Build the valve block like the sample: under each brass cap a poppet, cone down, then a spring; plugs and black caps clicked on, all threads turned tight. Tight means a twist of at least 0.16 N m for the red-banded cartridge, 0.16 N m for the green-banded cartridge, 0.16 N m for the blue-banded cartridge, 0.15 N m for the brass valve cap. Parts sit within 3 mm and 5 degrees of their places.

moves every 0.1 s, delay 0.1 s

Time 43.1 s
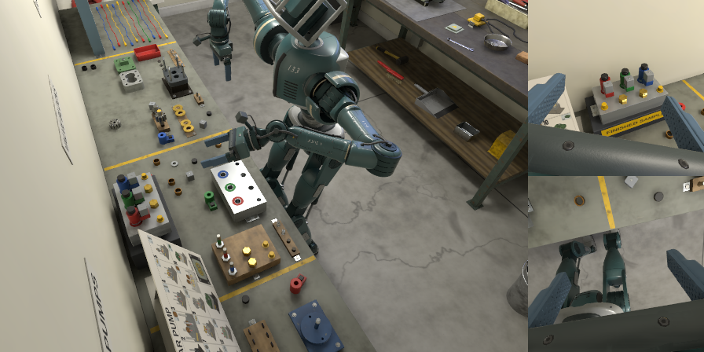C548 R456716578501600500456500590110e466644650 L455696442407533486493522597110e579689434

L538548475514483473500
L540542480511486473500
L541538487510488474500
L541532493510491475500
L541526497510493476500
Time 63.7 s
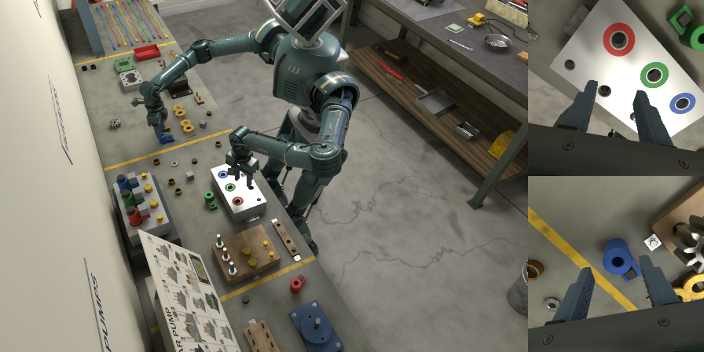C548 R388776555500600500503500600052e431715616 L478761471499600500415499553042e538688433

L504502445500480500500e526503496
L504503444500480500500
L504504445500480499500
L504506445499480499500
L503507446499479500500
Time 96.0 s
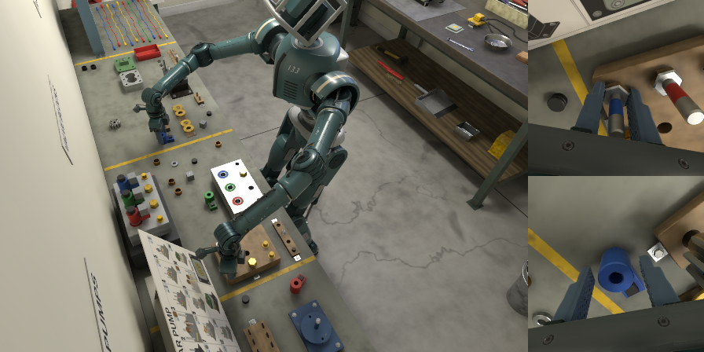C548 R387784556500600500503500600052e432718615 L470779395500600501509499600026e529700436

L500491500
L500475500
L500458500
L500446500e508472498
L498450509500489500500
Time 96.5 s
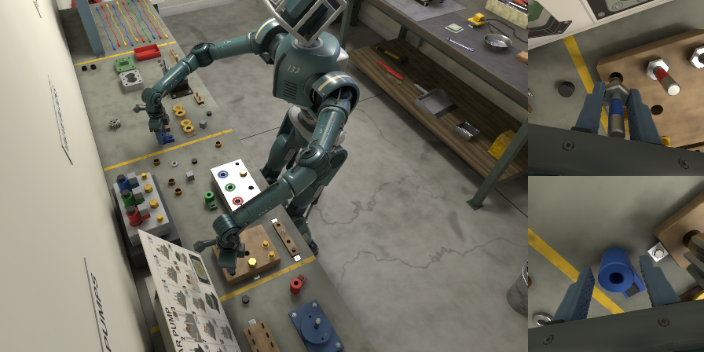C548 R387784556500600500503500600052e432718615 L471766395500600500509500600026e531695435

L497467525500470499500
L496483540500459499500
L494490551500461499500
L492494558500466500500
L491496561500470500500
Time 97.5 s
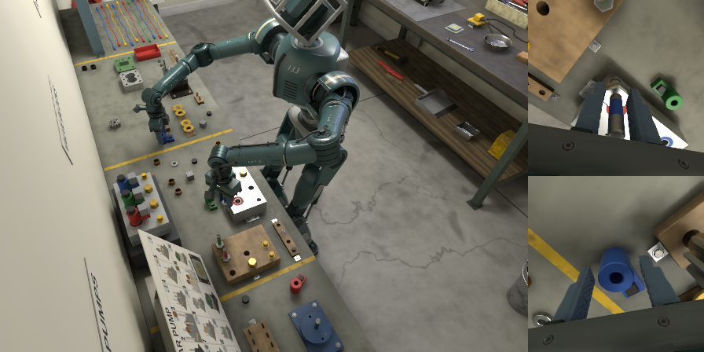C548 R387784556500600500503500600052e432718615 L464752447500600500417500556026e537679435

L492504560500475500500e474490513
L493506560500473500500e471491515
L492507559500471500500e468492518
L492511558500468500500e466494521
L492515556500463500500e463498525
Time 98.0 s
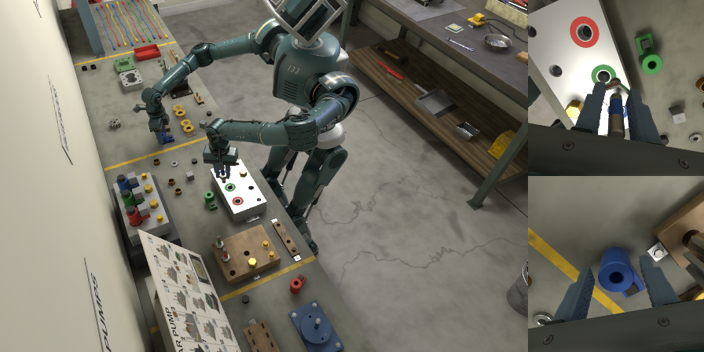C548 R387784556500600500503500600052e432718615 L459756480500600499400500508026e521674443

L494518545500463501500e469500523
L496519527500469501500e479502516
L499516511500479500500
L500508502501490500500
hold
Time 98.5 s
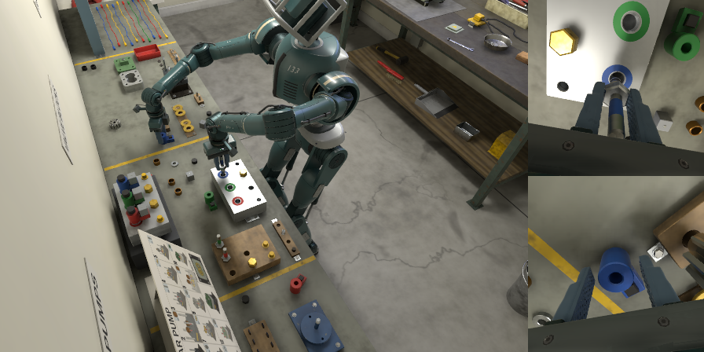C548 R387784556500600500503500600052e432718615 L457765497500600500410500457026e507674453

hold
hold
L499500500499501501500
L499501499
L500504499500501500500
L500507499
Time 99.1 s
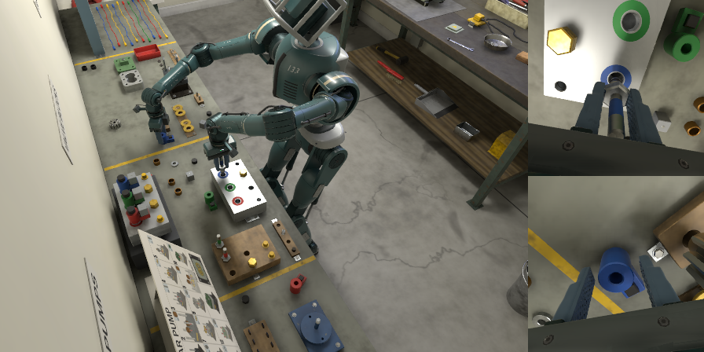C548 R387784556500600500503500600052e432718615 L457766496499600499410499457026e507674453

L500510500
L500512500
L500511500
L500508500
L500505500
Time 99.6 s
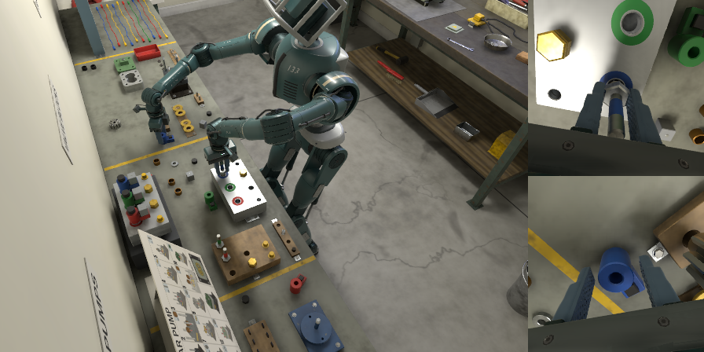C548 R387784556500600500503500600052e432718615 L457771496499600500410499457026e505678453

L500503500500504500500
L500501500500524500500e500501500
L499499500500546500500
L499499500500556500500e501506497
L500499501500558500500
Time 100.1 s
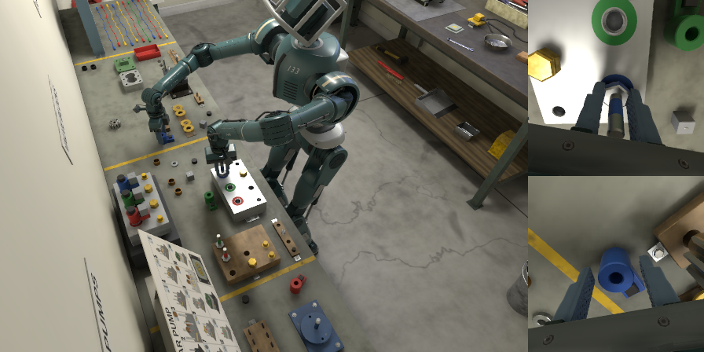C548 R387784556500600500503500600052e432718615 L457773496499600500400499491026e505680453

L500499501500558500500e501503498
L500499501500558500500
L500499501500558499500e500504499
L501499501500558499500
L501499501500558499500e501504498
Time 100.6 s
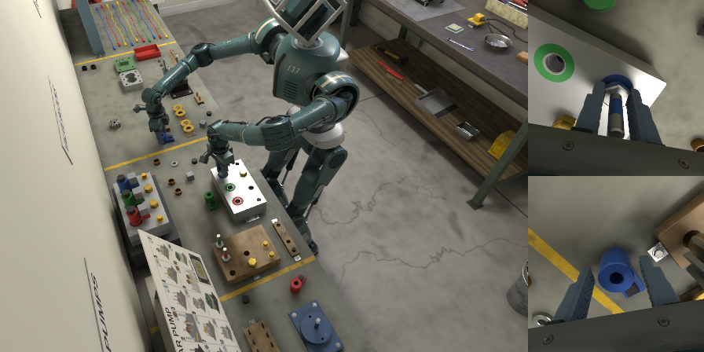C548 R387784556500600500503500600052e432718615 L457773496499600500446499584026e506682451

L501499501500559499500e500501500
L501499501500559499500
L501499500500558499500e500504499
L501499500500558499500
L501499500499558500500e500501500
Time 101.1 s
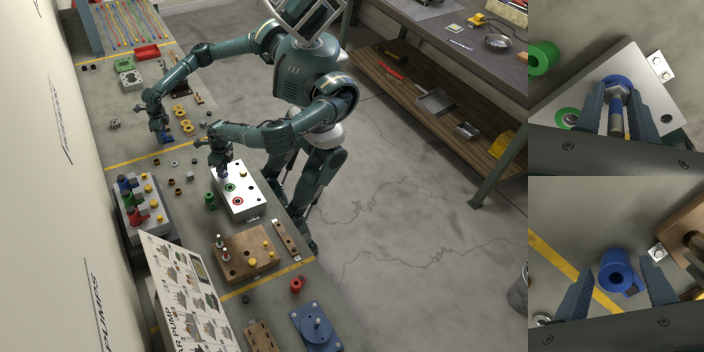C548 R387784556500600500503500600052e432718615 L457773496499600500551500586026e506684450

L501499500499558500500
L501499500499558499500e500500500
L501499499499558500500
L501499499499558500500e500500500
L501499499499558500500
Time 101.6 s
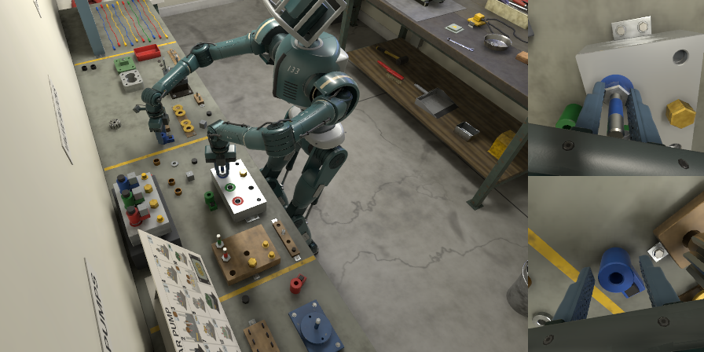C548 R387784556500600500503500600052e432718615 L457773497499600500600501494026e507686449

L501499499499558500500
L501499499499559500500e500501500
L500499499500559500500
L500499499500558500500e500500500
L500499499500558500500
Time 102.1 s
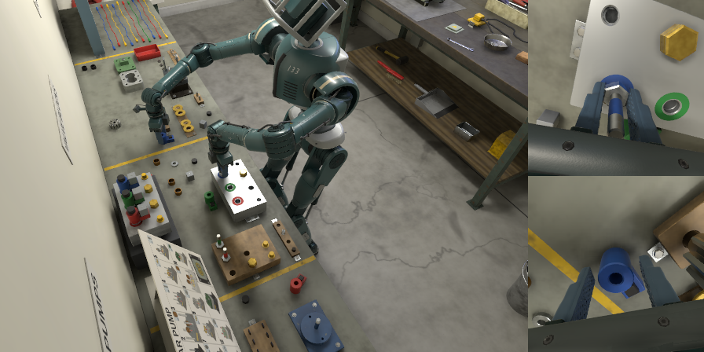C548 R387784556500600500503500600052e432718615 L457773496499600500540501408026e507687449

L500499499500558500500e500500500
L500499499500554500500
L500499500500534500500
hold
L500499500500502500500
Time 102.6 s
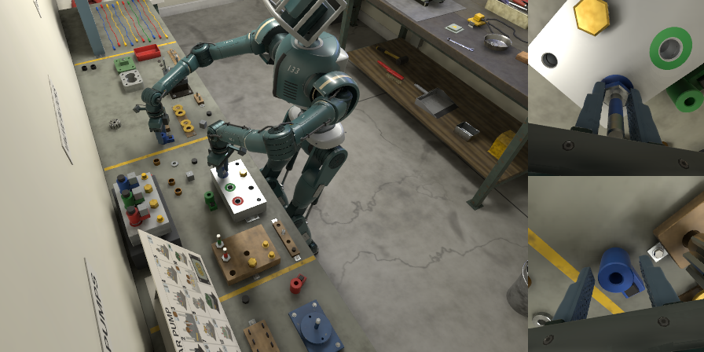C548 R387784556500600500503500600052e432718615 L457773496499600500450500414026e508688448

hold
hold
L500499500500500500512
hold
hold
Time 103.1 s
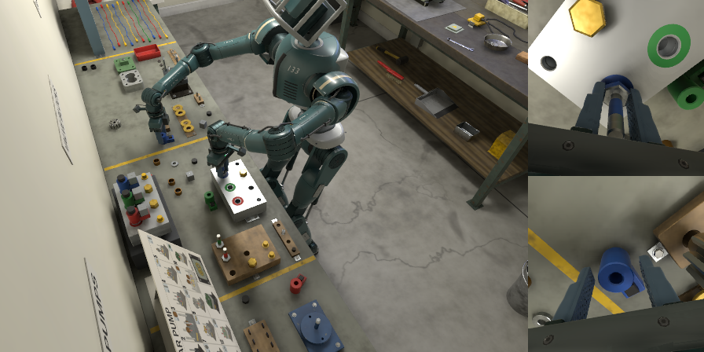C548 R387784556500600500503500600052e432718615 L457773496499600500448500415028e508688448

hold
L500501500500496500500
L500501500500476500500
L500500500500454500500e498498502
L500500500500444500500
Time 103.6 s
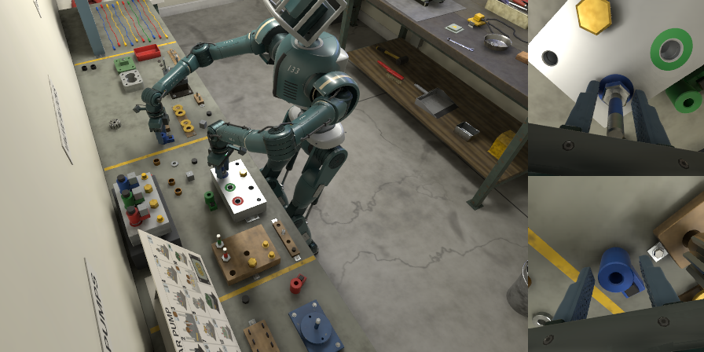C548 R387784556500600500503500600052e432718615 L457773496499600500462500408038e508688448

L500500500499442500500e498497502
L500500500500442500500
L500499500500442501500e500496501
L500500500500442500500
L500500501500442500500e498498502
